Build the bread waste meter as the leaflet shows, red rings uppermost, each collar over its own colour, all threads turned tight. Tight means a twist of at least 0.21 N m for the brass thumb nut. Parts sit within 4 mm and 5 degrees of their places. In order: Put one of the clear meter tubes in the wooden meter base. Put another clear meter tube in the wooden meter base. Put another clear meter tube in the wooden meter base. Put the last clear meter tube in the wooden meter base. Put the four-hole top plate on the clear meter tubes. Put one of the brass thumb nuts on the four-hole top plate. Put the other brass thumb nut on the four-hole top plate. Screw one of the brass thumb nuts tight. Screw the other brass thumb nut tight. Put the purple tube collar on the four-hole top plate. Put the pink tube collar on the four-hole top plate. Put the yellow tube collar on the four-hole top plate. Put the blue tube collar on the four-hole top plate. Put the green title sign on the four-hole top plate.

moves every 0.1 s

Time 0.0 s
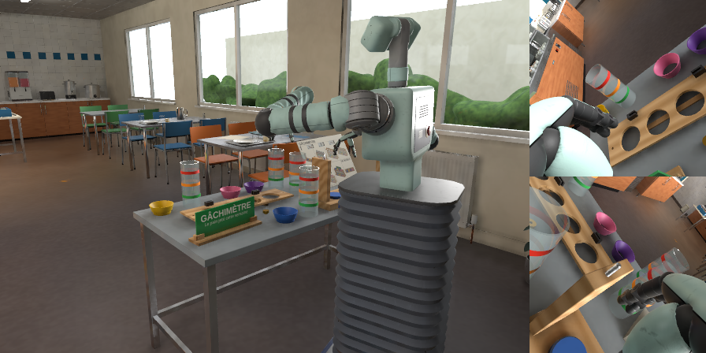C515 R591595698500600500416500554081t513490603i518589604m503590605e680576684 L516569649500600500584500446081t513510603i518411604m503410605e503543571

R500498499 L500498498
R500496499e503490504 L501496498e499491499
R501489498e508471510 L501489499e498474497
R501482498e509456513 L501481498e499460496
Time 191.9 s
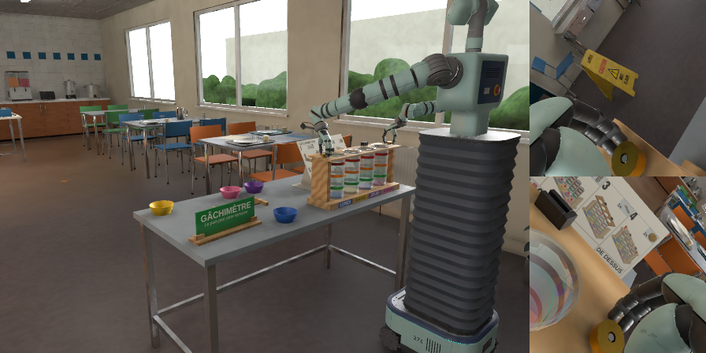C515 R669596789501600501429500571036t512515605i518564605m504563605e755541791 L568596704500600500449500586036t513485605i517437605m504437606e600529670

R501498498499448501500e521463518 L500498498500450500500
R501498498499449501500 L501499498500451500500
R501497499499454501500 L501498498500456500500
R501497499498460501500 L501498499500462500500
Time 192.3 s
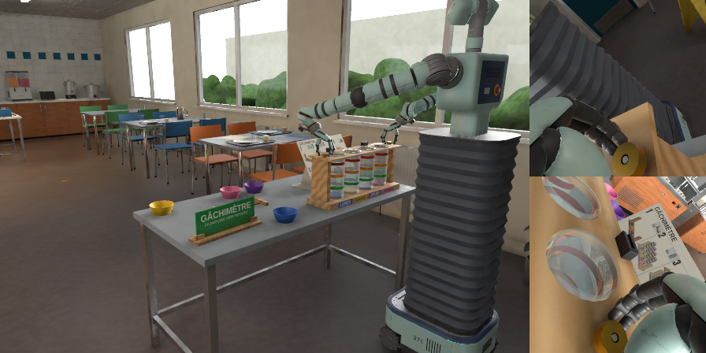C515 R670596788501600501400501505036t512515605i518564605m504563605e760525798 L568596704500600500405501531036t513485605i517437605m504437606e600528673

R501498500498464500500e478459511 L501498499500464500500
R500498502500467500500e479475506 L502499498501466500500
R499497502500468500500e494508498 L501498497501468500500
R500497499499466500500 L502498497501467500500
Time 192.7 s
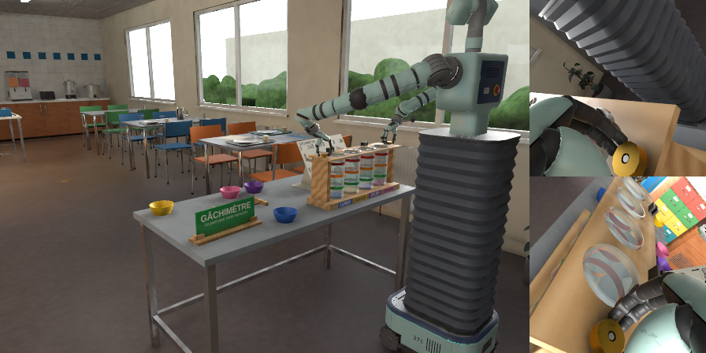C515 R669596789501600501411501455036t512515605i518564605m504563605e754517800 L567596704501600499402500478036t513485605i517437605m504437606e597529660

R502498498499459501500 L502498498501460501500
R502499498499452501500 L502498499501454500500
R501498499500450500500 L502499499501451500500e501495447
R500498499500450500500 L501499498501450500500
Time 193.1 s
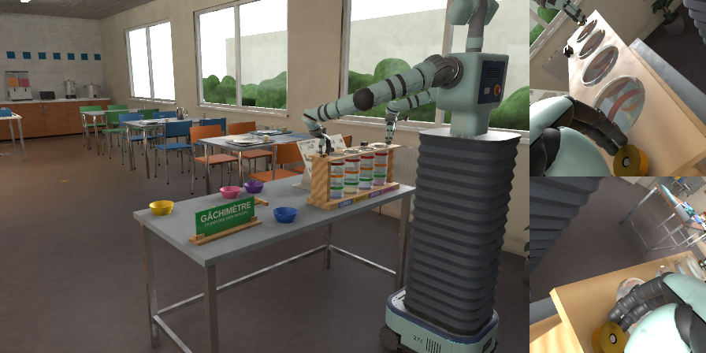C515 R670596788499600500463499407036t512515605i518564605m504563605e744525797 L568596704500600499441499419036t513485605i517437605m504437606e596528638

R500499499500449499500 L501499498501450500500
R500499499501450499500e450498484 L501498499501451501500
R501499500501456499500 L503498499501457501500
R502498501502463499500 L504498499501464501500
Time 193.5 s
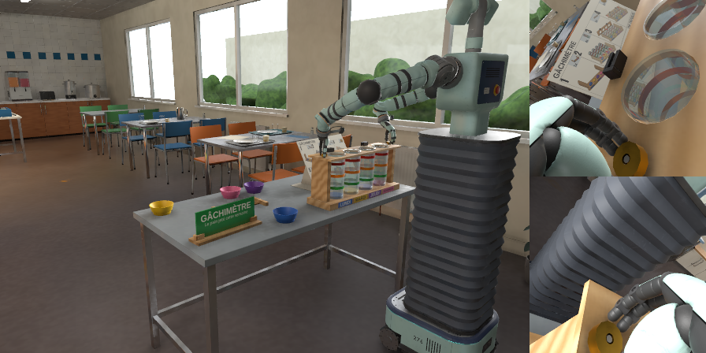C515 R669596788499600498532499405036t512515605i518564605m504563605e725526790 L567596703500600499508499400036t513485605i517437605m504437606e598521623

R502499500502466499500 L504498500500467501500
R502499500501466500500 L505498501501468500500e503500492
R502499500501465500500 L504498501501466500500e509522490
R501498500502464499500 L502498500500463501500e511530493
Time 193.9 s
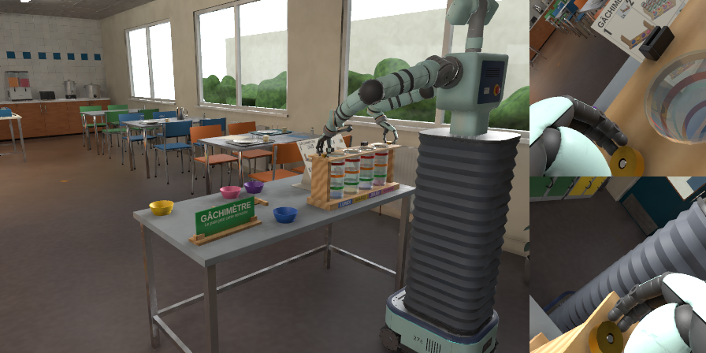C515 R669596788499600498571499430036t512515605i518564605m504563605e715526785 L568596704501600500550499413036t513485605i517437605m504437606e599521619

R501498500502458499500 L501498499500457501500
R502499500502452500500e492497495 L501498499500452501500
R502499500502450500500 L501498500500449501500
R502499501501450500500 L501498501499449501500
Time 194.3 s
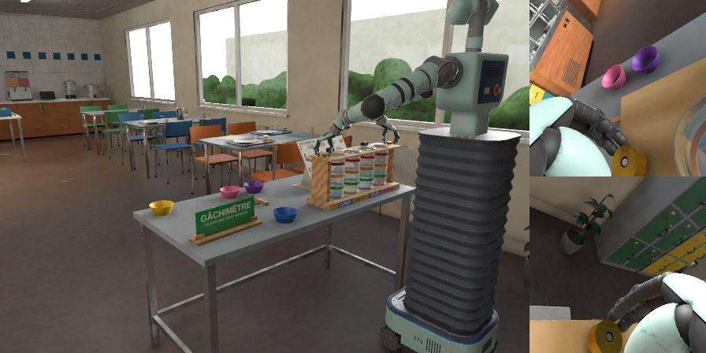C515 R669596788500600500600500493036t512515605i518564605m504563605e712525783 L568596703501600501594499467036t513485605i517437605m504437606e603534623

R502499501500450500500 L502498500499449501500
R501498500500455500500 L503498500498454501500
R501499499501474500500 L503498500498473501500
R502499499501492500500
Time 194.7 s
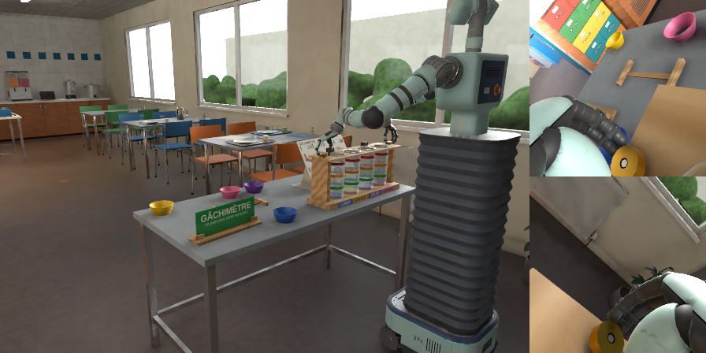C515 R669596789501600500585500552036t512515605i518564605m504563605e717528785 L568595703500600501596500528036t513485605i517437605m504437606e606546636

L502499499
hold
hold
Rt500501500 Lt500499500m500501500
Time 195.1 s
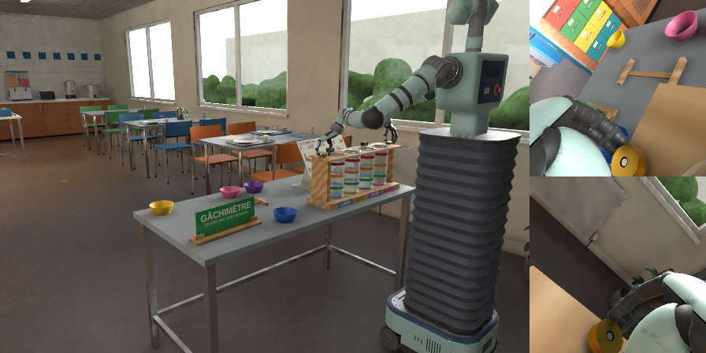C515 R669596788501600500585499553036t512515605i518564605m504563605e717528785 L568596703500600500596500529036t513485605i517437605m504437606e606546637

Rt500506500i500494500m500496500 Lt500495500i500504500m500506500
Ri500490500
Rt500505500i500496500m500496500 Lt500495500i500504500m500506500
Rt500505500i500495500m500496500 Lt500495500i500504500m500505500
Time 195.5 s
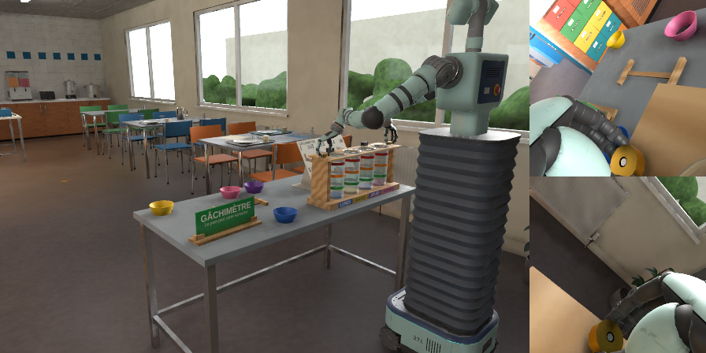C515 R669596788501600500585499553026t512520605i518558605m504559605e717528785 L568596703500600500596500529026t513481605i517441605m504443606e606546637

Rt500499500i499500500m500496500 Lt500501500i500504500
Rt500499500m500496500 Li500504500m500501499
Rt501508498i500495499m500499500 Lt500492498m500503498
Rt502520494i500488496m500497498 Lt501480495i500508498m500506498
Rt503528490i500482494m500493497 Lt502471490i500515495m500510497
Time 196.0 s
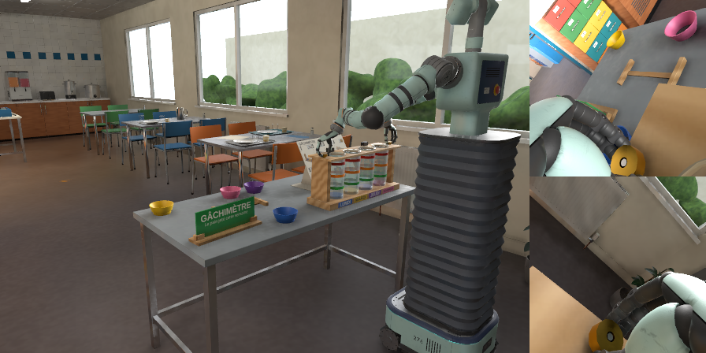C515 R669596788501600500585499553023t512521604i518557605m504556605e717528785 L568596703500600500596500529024t513480604i517443605m503444605e606546637

Rt503528490i499482494m500493497 Lt502475491i500514495m500509497
R501498500500511501500i499481494 L501498499500511500500t501481494i499511496m500508497
R502498500500527501500 L501498499500528500500m501508497
R502498500500537500500t504523492i498484495 L501498499500538500500t500480493
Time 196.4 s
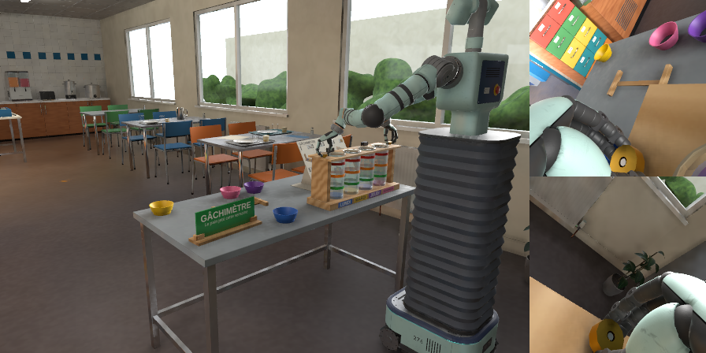C515 R669596788500600500591500541020t511523604i519556605m504555604e715526785 L568596703500600500599500516021t514478604i518444605m503445605e605543632

R501498500500540500500t505520494i498487496m500496499 L501498499500541500500t500478492i500512496m501508497e491472472
R502498500500541500500 L501498499501542500500t500475491i500514496m500509497
R502498500500540500500t505521493 L501498499501542500500t501474490i499514495
R502499500500540500500t505520494 L501498500500541500500
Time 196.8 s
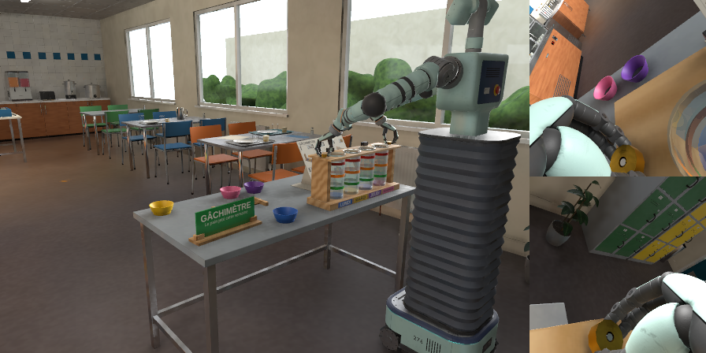C515 R669596788500600500596500473021t511522605i519556605m504554604e711525783 L568596703500600500586500449021t514478604i518444605m503445605e602531621

R502499500500540500500 L501498499500542499500
R502498500500538500500t504518494i498488496m500498499 L501498499501541499500t500475491
R503498500500536501500i498489496 L501498499501538500500
R503499500500536501500t504517495 L500498499500536500500
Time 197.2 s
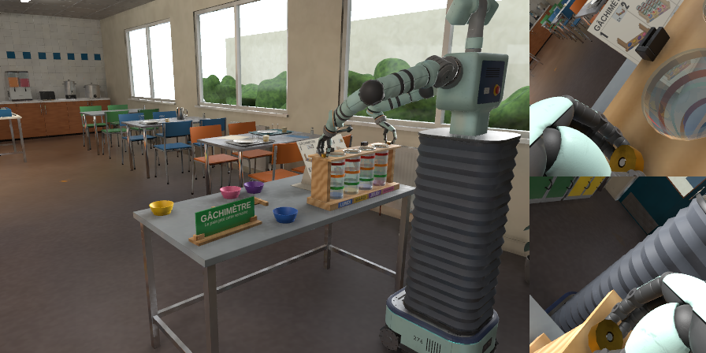C515 R669596788500600500565500424021t512522605i518556605m504554604e716525786 L568596703500600499540499409021t514478604i517444605m502445605e599520619

R503498500499536501500t504520494i499488496m500497499 L499498499500536500500
R503498500499537500500t505525491i500484495m500495499 L499498500501537500500t499476492i500514496
R502498499500538500500t505527490i500483494m500495498 L500498500501540500500
R502498499500539500500t506527490 L500498500501541500500
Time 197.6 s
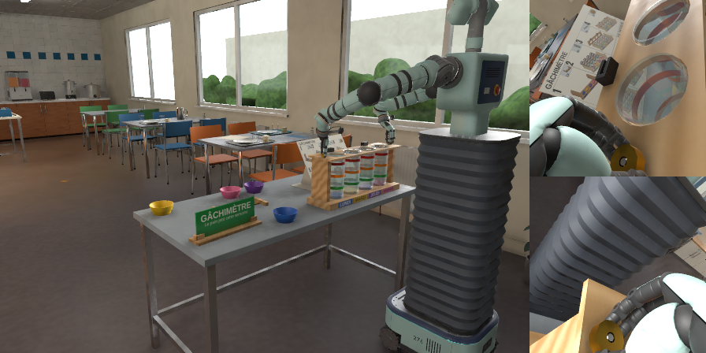C515 R669596788501600500521500402021t511522604i518556605m503554605e727526792 L568596703500600499492499400021t515478604i517444605m503445605e598523624

R503498499500540501500t506526490 L500498501501541500500t497477492i500513496m501508497
R503498499500540501500 L501498501501541500500t497479492
R503498499500540501500t506524492i498485495m501496499 L501498501500542500500t496480493i500512496
R503498499500540501500 L501498501500542500500t496481493i499511496m501507497
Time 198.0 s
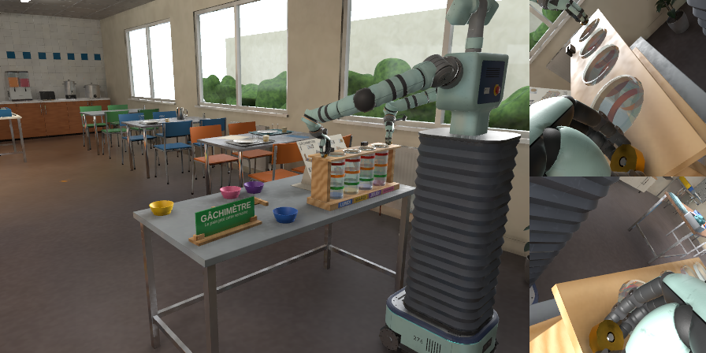C515 R669596789501600501453501412020t511522604i518556605m503554604e744526796 L568596703500600501429501430021t514478604i518444605m503445605e597529639

R502498499500540501500t507522493i499486496m501496499 L501498501500542500500t497480493m501508497
R502498499500540501500t506521493i500486496m500497499e525486506 L501498501499542501500t498478492i499512496
R503499499500540501500t505519494i500487496 L501497502499541501500t499476491i499514495m501510496
R503499498500540501500t505518494 L501497502500541500500t500475491i499515495
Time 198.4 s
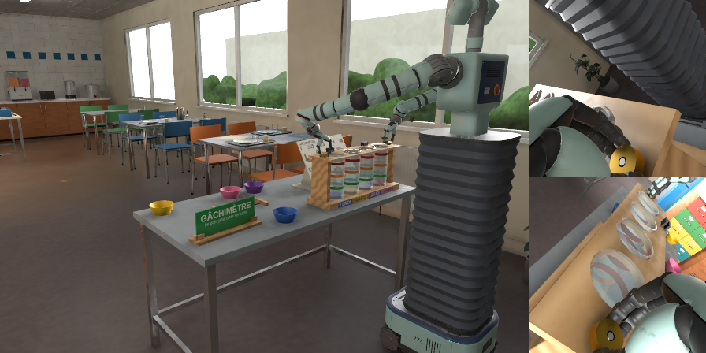C515 R669596789501600501410501456021t513523604i518557606m503555605e754521799 L568596703500600500401501485022t513478604i518444605m504444606e597530659

R502498497500538501500t504517495e512499500 L502497502500540500500t500474490m500511496
R502498496499536501500t505519493i499485495 L502497502499539501500i500516495
R502498497500538501500t505521493m501496498 L502497502499540501500
R501498497501540501500i499484495m501495498 L503497501500541501500
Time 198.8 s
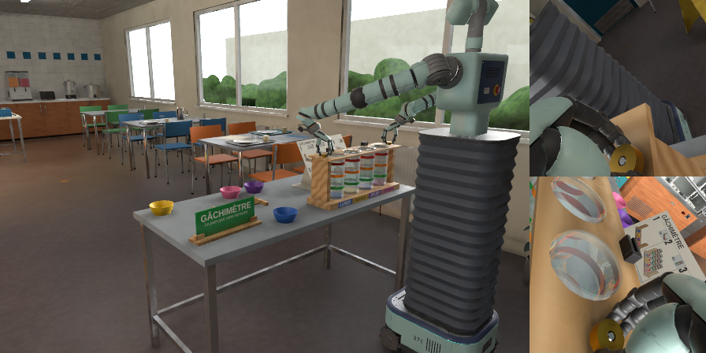C515 R669596789501600499400501505021t512523604i518557605m503555605e760525798 L567596703501600500407501537021t513477604i518443605m503444606e601529674

R501498498501540501500t506523492i499482494m501494498 L503497501500541500500t499476491
R501498498501540500500t507524491i498481493 L502498500500542500500e498500496
R501498498501541500500 L503497500500542500500t498477492i498515495
R501498498501541500500 L503497500500542500500t497478492i499514495m501510496
